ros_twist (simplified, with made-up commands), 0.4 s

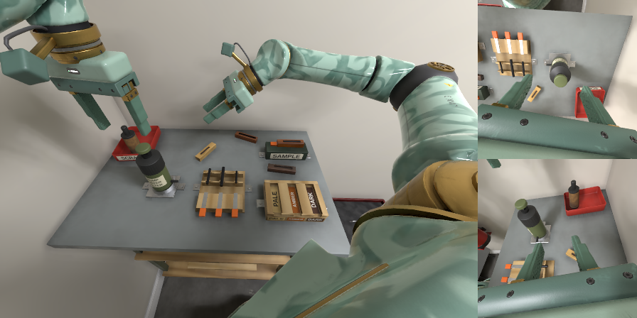R 539 -231 193, 38 72 -58, 88 -47 -1, 47. L 511 -36 253, 0 0 -100, 75 66 0, 80. Base. Head -37 47. Camera 160 -48 451, 55 -41 -73, -60 -80 0

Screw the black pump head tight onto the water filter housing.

finished: true
